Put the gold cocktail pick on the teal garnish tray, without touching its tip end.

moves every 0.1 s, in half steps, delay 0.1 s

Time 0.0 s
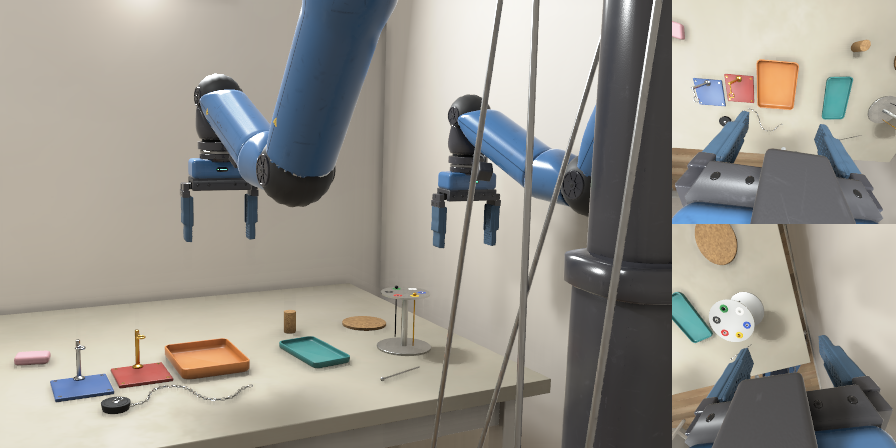C508 R560557587500600500594500534094e595521519 L452551559500600500594500534094e488516492

hold
R505500502500502500500 L509500500501498497500
R514500507500504500500 L523504503502498495500
R527500512500508500500 L549510507503494488500
R543498518500512500500 L577514510504490479500
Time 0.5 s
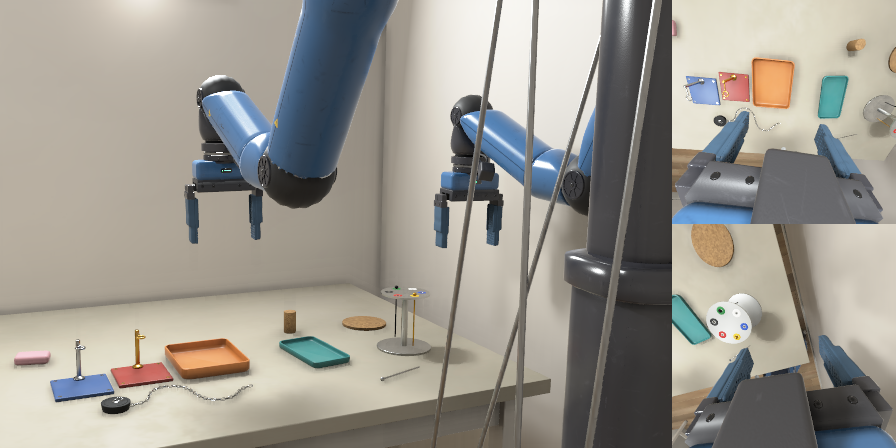C508 R562557588500600500595500532094e595521519 L456551560503600501594497535094e489516491

R545498517500512500500 L595518513504486474500
R532500512500508500500 L602518514502482471500
R518500505 L600520513501480467500
L593518512499480468500
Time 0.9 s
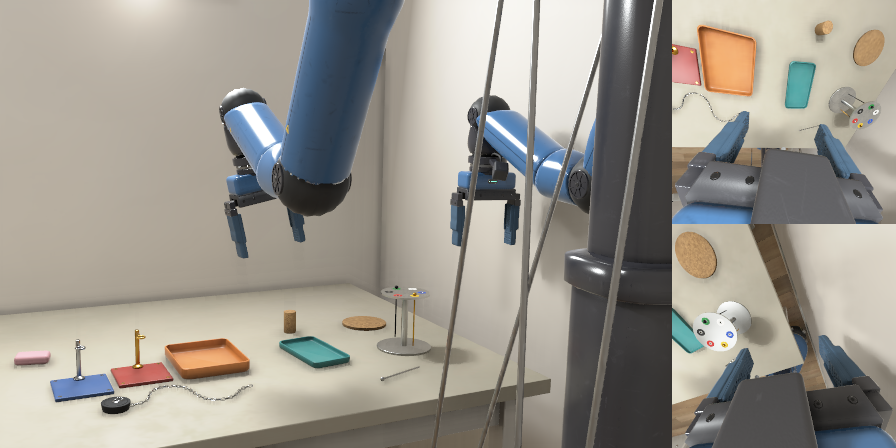C508 R570557592500600500597500525094e598521520 L480556563526596506584475547094e494519488

R500498500 L584516511497480469500
L577516512497478469500
R500500500 L572514510494478468500
L568512509493478468500
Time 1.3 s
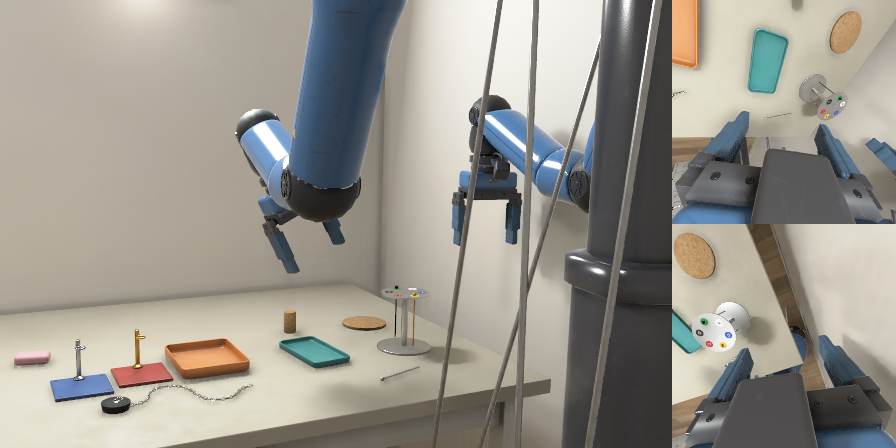C508 R570556592500600500597500525094e598521521 L497560566547588509567458561094e497520487

L561512510493478470500
L557512510492478471500
L552510508489480470500
L547508508487480471472
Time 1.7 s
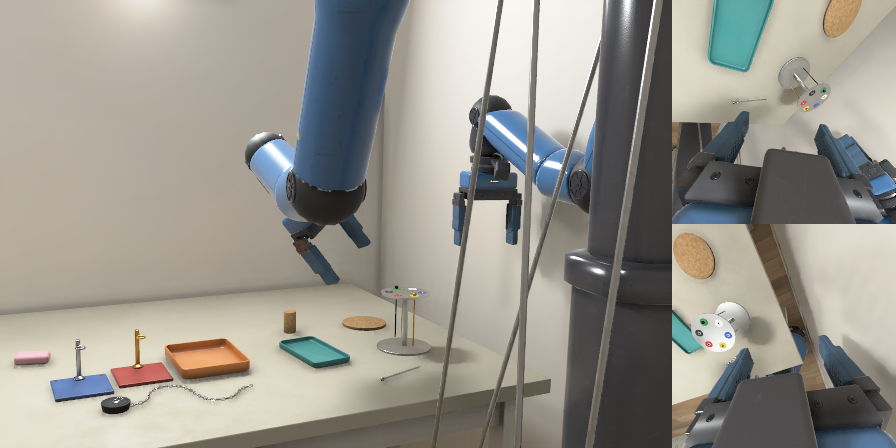C508 R570557592500600500597500525094e598521521 L510562568564576512546450574094e498521486

L543508509487478471500
L539508509485478472500
L536508508484480474500
L534506507484480474500
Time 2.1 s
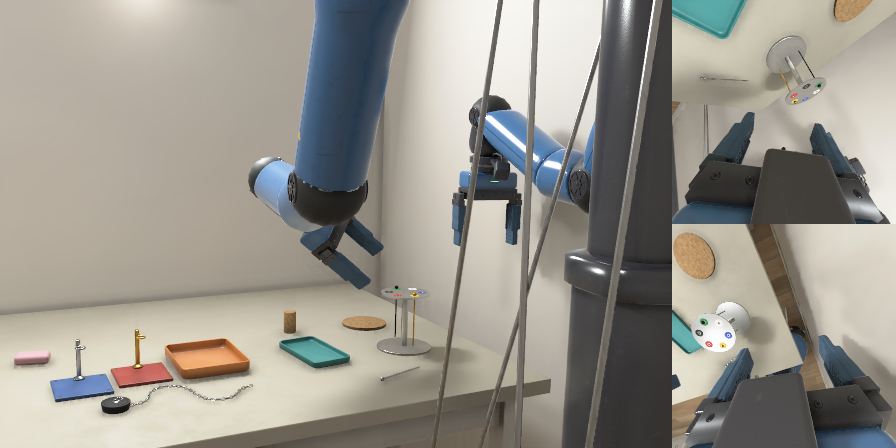C508 R570557592500600500597500525094e598521521 L518564570575564515525451584073e498521485

L529506507483480472500
L525508507483482472500
L523506507482482475500
L520506506481480476500
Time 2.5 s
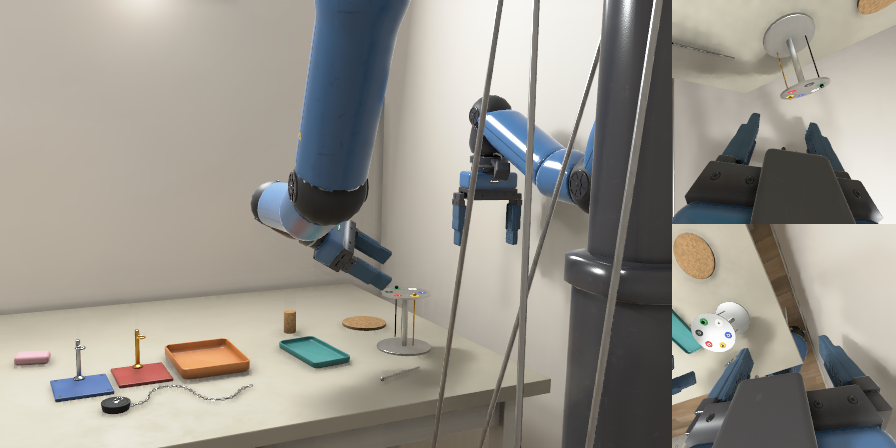C508 R570557592500600500597500525094e598521521 L525566572585548520500462592066e498520486

L518506505480482474500
L515506504480482474500
L511504506481482476500
L511506504478482475500
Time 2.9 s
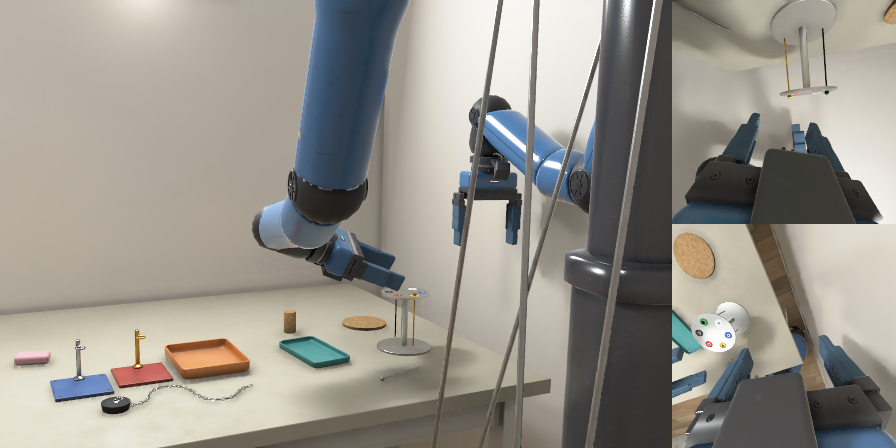C508 R570557592500600500597500525094e598521521 L529567574590534526481478596066e498520487

L509504505479484477500
L504506505481486478500
L503504503486488482500
L501502502489492490500
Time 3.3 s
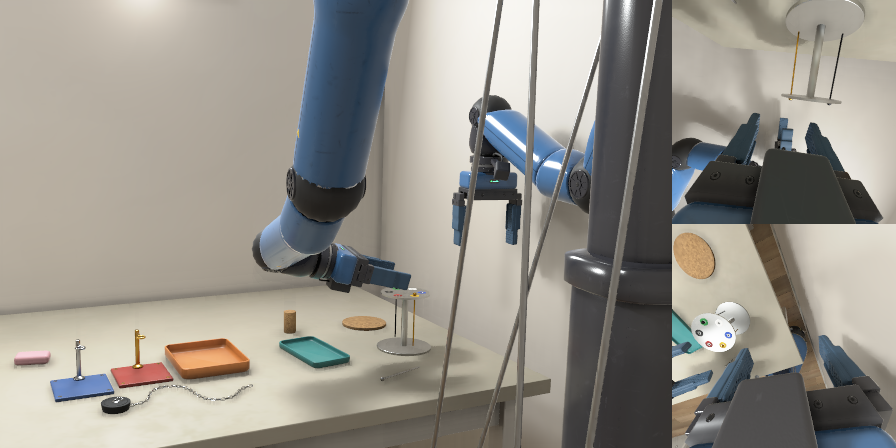C508 R570557592500600500597500525094e598521521 L530568575592523532468496595066e498520488

L500500500495496493500
L500500500
hold
hold
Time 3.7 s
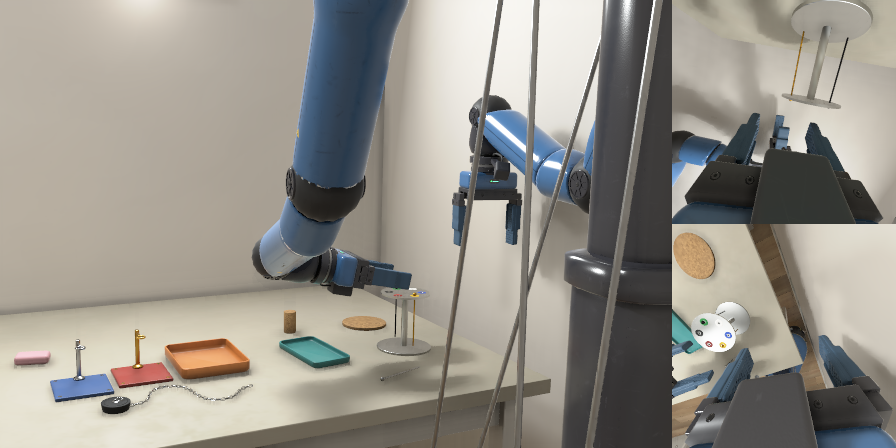C508 R570557592500600500597500525094e598521521 L530569575592521533466500594066e498520488

L509502505500500500460
L516506511500500500460
L526512515500500500460
L532518519
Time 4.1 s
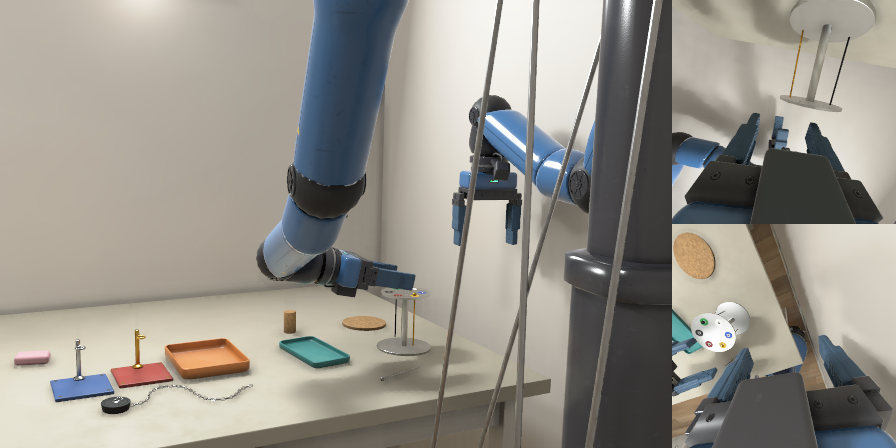C508 R570557592500600500597500525094e598521521 L533570577592520533466500594058e498518491

L529520516498500501462
L520516511
L512514503
L506510499
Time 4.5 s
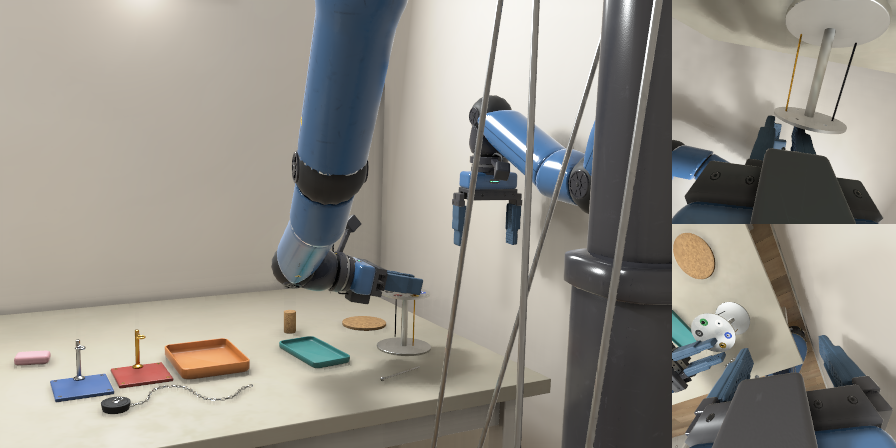C508 R570557592500600500597500525094e598521521 L538574580592521533466500594024e499515497

L502504499
hold
hold
L500500500500500500480
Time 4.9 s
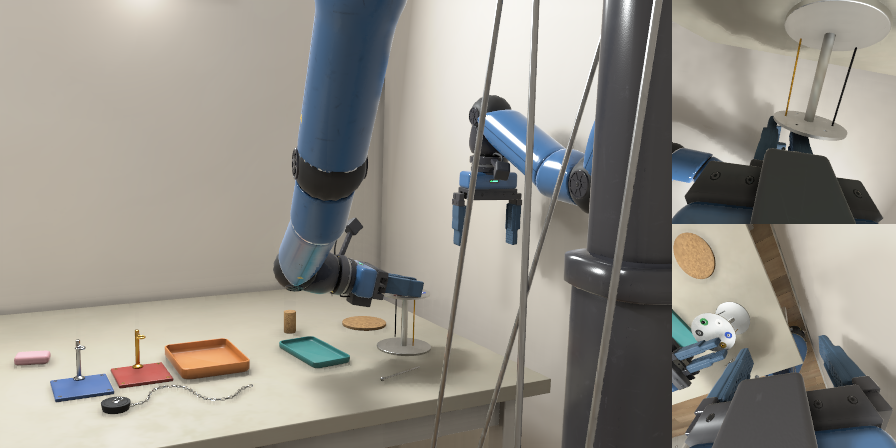C508 R570557592500600500597500525094e598521521 L538575580592521533466500594020e499514498

hold
hold
hold
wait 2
L500486500
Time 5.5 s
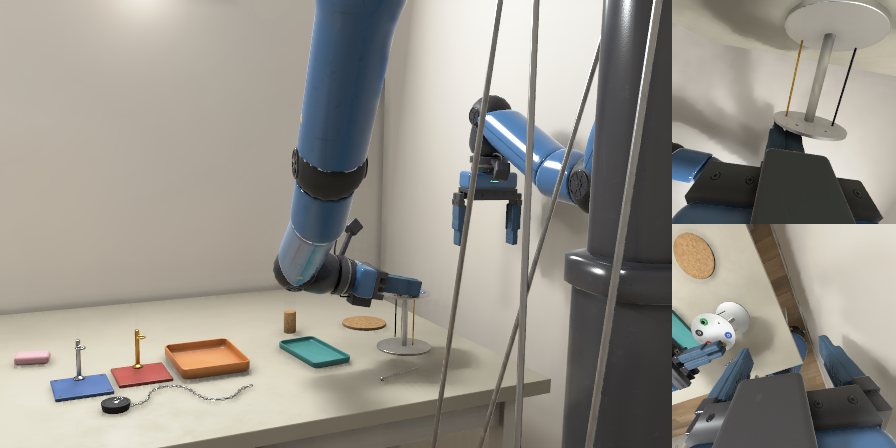C508 R570557592500600500597500525094e598521521 L538575580592521533466500594005e499514498

L500468500
L502444499
L502422499
L501412497502500499500
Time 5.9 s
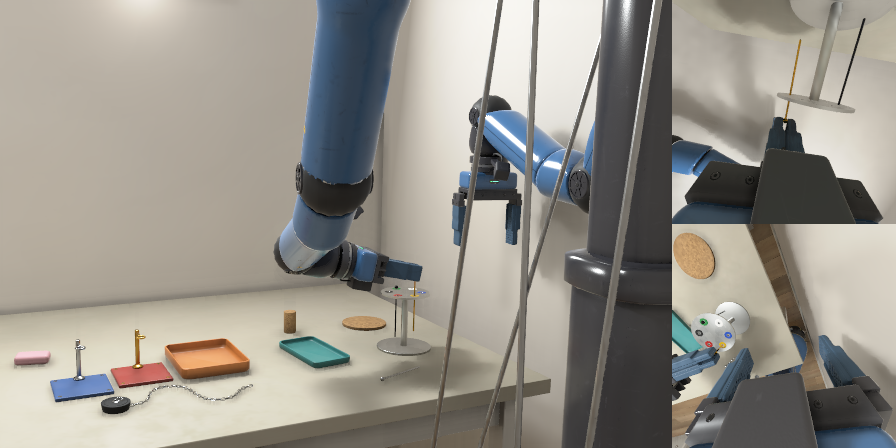C508 R570557592500600500597500525094e598521521 L538563580592522533466500594005e501520488

L499414498
L500436500
L500460500
L501480502
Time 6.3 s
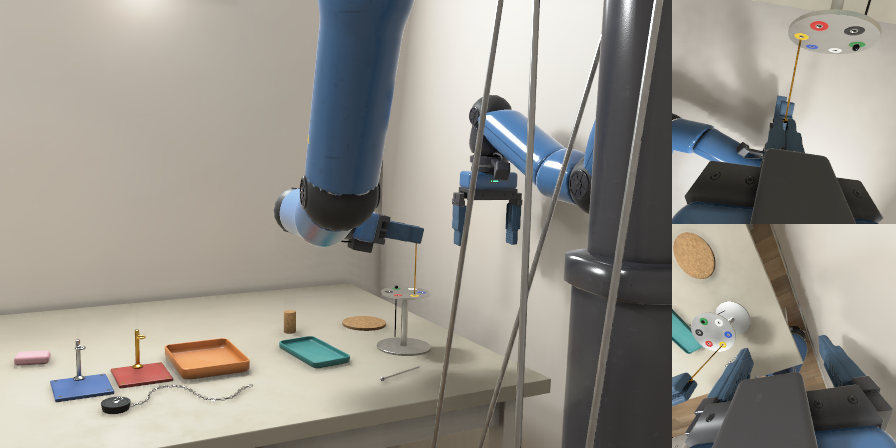C508 R570557592500600500597500525094e598521521 L538550579592521533466500594005e502522484

hold
hold
hold
L494500496502502504500
L489498494502506510500
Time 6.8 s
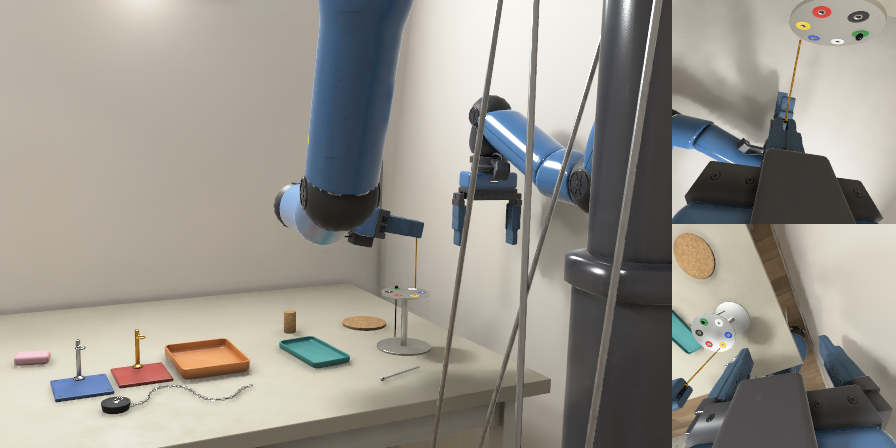C508 R570557592500600500597500525094e598521521 L538548580592521533466499594005e502522483

L481498491505512517500
L471498489508516523500
L465500485510518526500
L464502483510520528500
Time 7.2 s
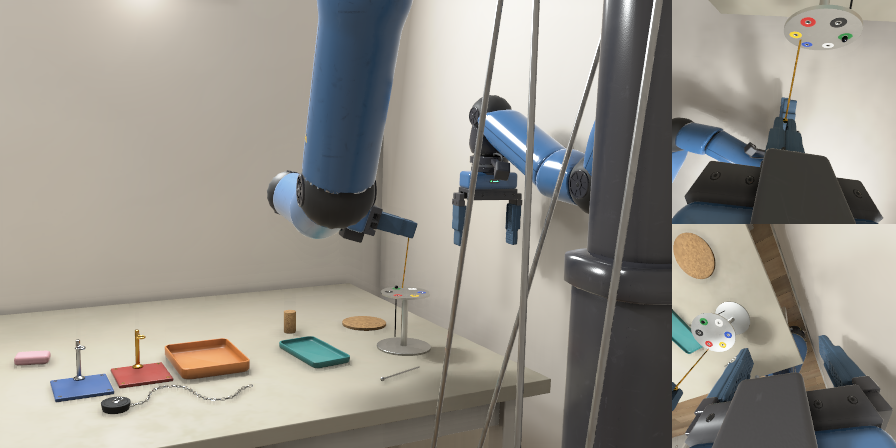C508 R570557592500600500597500525094e598521521 L533548577591533526476491597005e500521486

L464504483510522528500
L464506483511522530500
L465510485509522531500
L467512484509522531500
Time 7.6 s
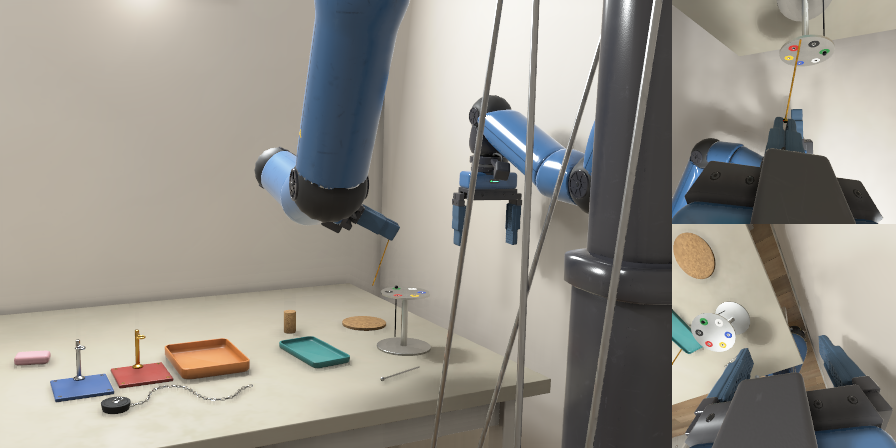C508 R570557592500600500597500525094e598521521 L525549573585551515495480598005e498519489

L467514484511520530500
L467518484510520528500
L467520484508522529500
L468522486509522531500
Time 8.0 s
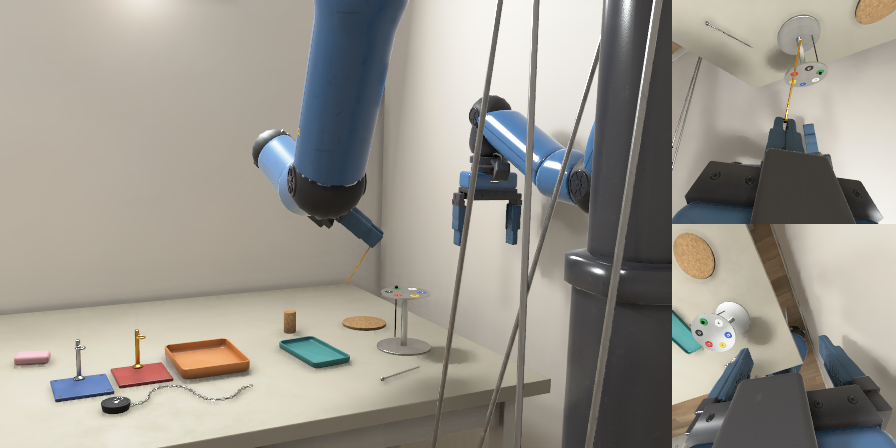C508 R570557592500600500597500525094e598521521 L517553570573568507516474595005e498519490

L470524487511520530500
L472528486511520530500
L472532486511520530500
L473534488511520530500
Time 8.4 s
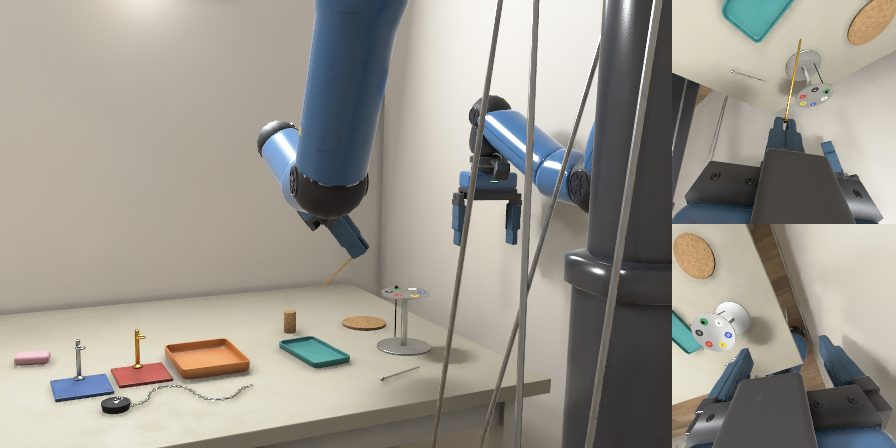C508 R570557592500600500597500525094e598521521 L511559567556583502537473589005e499519489

L474536490509522531500
L475540489509522531500
L478544490510520528500
L481548491510520528500
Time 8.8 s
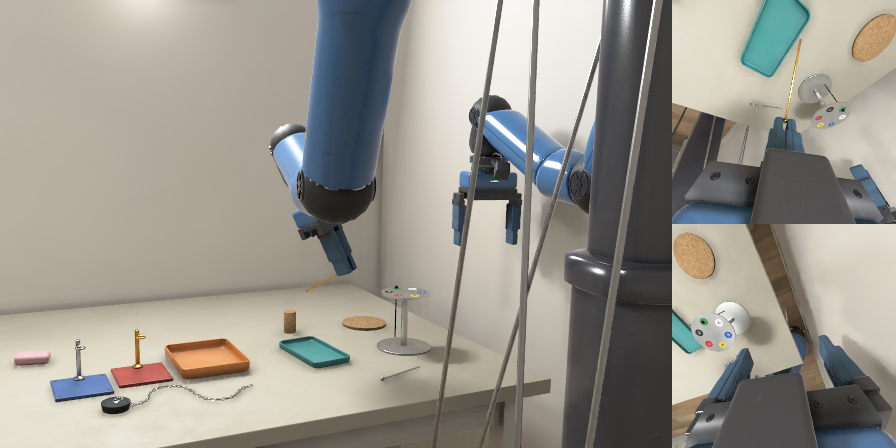C508 R570557592500600500597500525094e598521521 L505568564536593501557477579005e502521486

L481550491511520530500
L483554492511520530500
L486558493511520530500
L487560495511520530500
